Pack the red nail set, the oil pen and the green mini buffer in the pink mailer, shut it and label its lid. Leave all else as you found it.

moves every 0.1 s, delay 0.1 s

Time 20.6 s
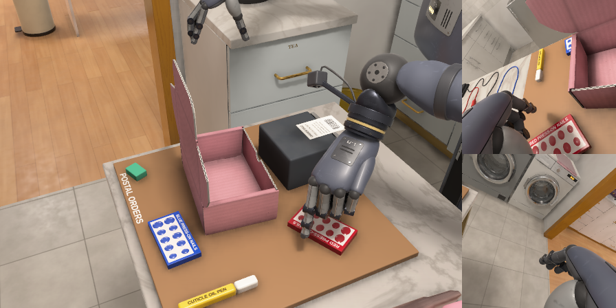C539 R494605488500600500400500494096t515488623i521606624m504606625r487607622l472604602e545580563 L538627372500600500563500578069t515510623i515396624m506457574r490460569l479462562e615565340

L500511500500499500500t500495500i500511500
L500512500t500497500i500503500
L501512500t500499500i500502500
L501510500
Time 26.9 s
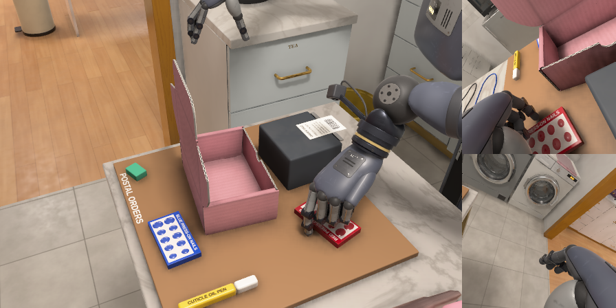C539 R494605488500600500400500494096t515488623i521606624m504606625r487607622l472604602e545580563 L541635376500600500579500562045t515495625i515412625m506456574r490460566l479461559e620569339

hold
Lt500496500i500506500
Lt500496500
Li500506500
Lt500496500i500506500
hold
Lt500496500i501505500
Li501505500
Lt500496500i501505500
Li500505500
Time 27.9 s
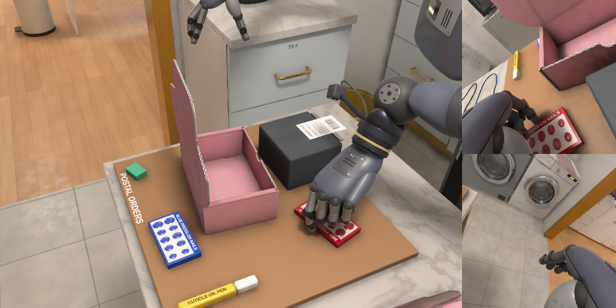C539 R494605488500600500400500494096t515488623i521606624m504606625r487607622l472604602e545580563 L541635376500600500579500562036t515489625i515420625m506456574r490460566l479461559e620569339

Lt500497500i500504500
Lt501491499i501510499m500500498r500499498l500499499
Lt501484498i502516498m500500497r500500497l501500497
Lt501483498i502518498m500500497
Lt501482498i502520497m500500497r500500497l501499497
Lm500500497r500500497l501499497
Lm500500497
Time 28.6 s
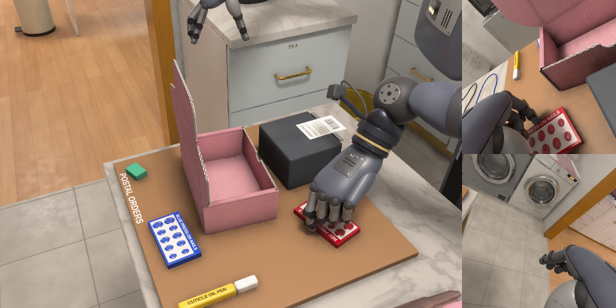C539 R494605488500600500400500494096t515488623i521606624m504606625r487607622l472604602e545580563 L541635376500600500579500562033t515486624i515421625m506456571r490460563l479461556e620569339

Lm500500497r500500497l500500498
hold
L500499501m500500497r500499497l500500498
L500490501
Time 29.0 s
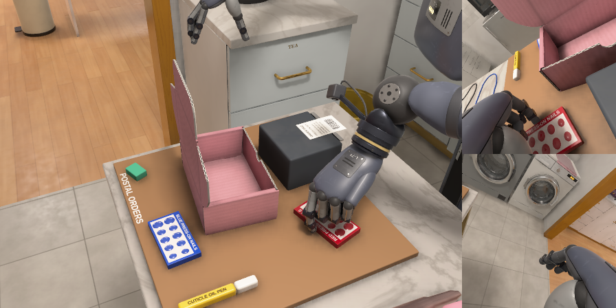C539 R494605488500600500400500494096t515488623i521606624m504606625r487607622l472604602e545580563 L541635376500600500579500562033t515486624i514421625m506456567r490460559l479460553e620569339

L498477501500501500500m500500497r500499498l500499498
L492465504500504500500
L484458508500507499500
L476459512500508499500m500499499r500499499l500499499e481483503
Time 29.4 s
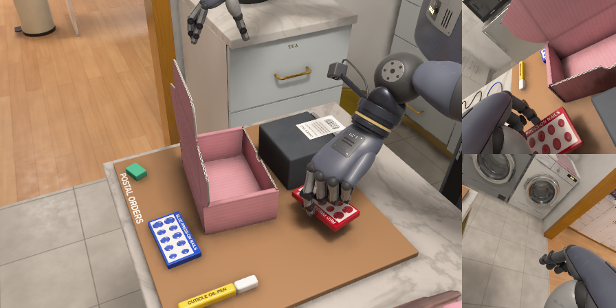C539 R494605488500600500400500494096t515488623i521606624m504606625r487607622l472604602e545580563 L538624378500600500581500558033t515487625i515421625m506456564r490459557l478459551e621568339

L469465516501509500500
L462478520501509500500
L457493524502508501500r499498499
L455503526502507501500
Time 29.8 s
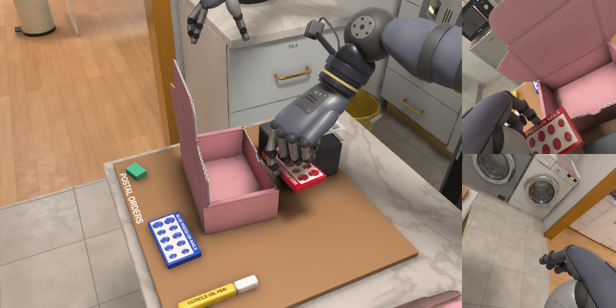C539 R494605488500600500400500494096t515488623i521606624m504606625r487607622l472604602e545580563 L523611385501600501588499547033t515487625i515421625m506455563r490458556l478458551e608560342

L455507526502506501500e458489519
L458507526500508502500e462491520
L463507525498509501500e466495520
L473507519498508501500e474497517
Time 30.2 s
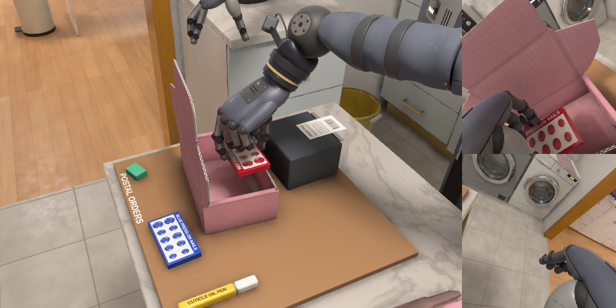C539 R494605488500600500400500494096t515488623i521606624m504606625r487607622l472604602e545580563 L504614397500600502593499536033t515487625i515421625m506455563r489457555l478458550e590556350

L482505513498506501500e484498511
L491502506499504501500e491502506
Le498502501
hold
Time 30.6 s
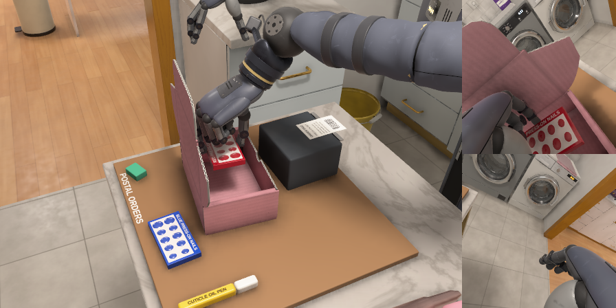C539 R494605488500600500400500494096t515488623i521606624m504606625r487607622l472604602e545580563 L496615401500600500596500528033t515487625i515421625m506455563r489457555l478458550e581555355

L501500500
L501502500
L500508500
L500516500
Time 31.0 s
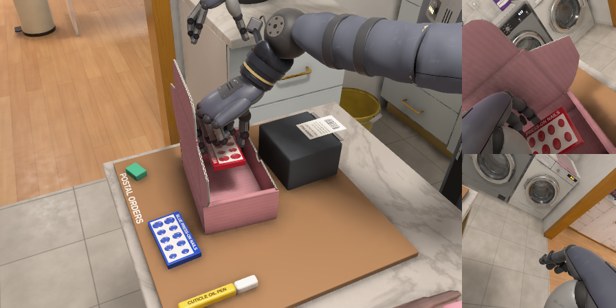C539 R494605488500600500400500494096t515488623i521606624m504606625r487607622l472604602e545580563 L497616401500600500596500528033t515487625i515421625m506455563r489457555l478458550e581555355

L500524500
L500530500
L500528500
L500524500e495507503
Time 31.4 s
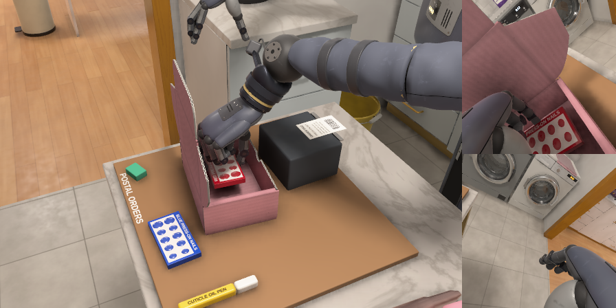C539 R494605488500600500400500494096t515488623i521606624m504606625r487607622l472604602e545580563 L497628401500600500596500528033t515487625i515421625m506455563r489457555l478458550e580559355

L500518500
L501512500
hold
L500501500
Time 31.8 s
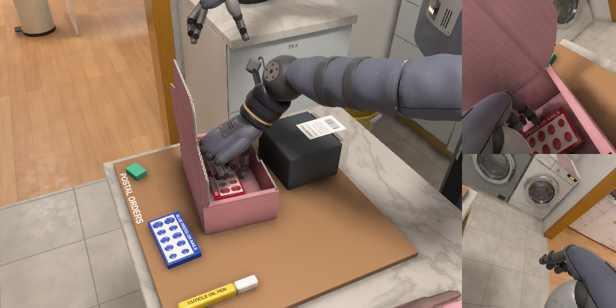C539 R494605488500600500400500494096t515488623i521606624m504606625r487607622l472604602e545580563 L497635401500600500596500528033t515487625i515421625m506455563r489457555l478458550e579562356

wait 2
Lt501486498i502514498
L500499500t500495500i500505500
L500498500t500501500i500499500
L500496500t500502500i500498500
L500488500t500503500i500497500
